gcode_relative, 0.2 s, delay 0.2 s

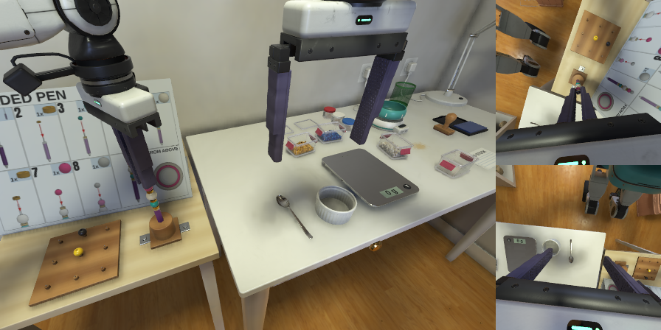R 384 -215 1022, 0 0 -100, 0 100 0, 128. L 508 50 924, 0 0 -100, 83 56 0, 12. Base. Camera 152 -28 1198, 75 -25 -61, -32 -95 0

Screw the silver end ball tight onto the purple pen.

T2 G91 G1 X-0.1 Y0.0 Z0.3 A0.0 B0.0 C-21.8 S8.0
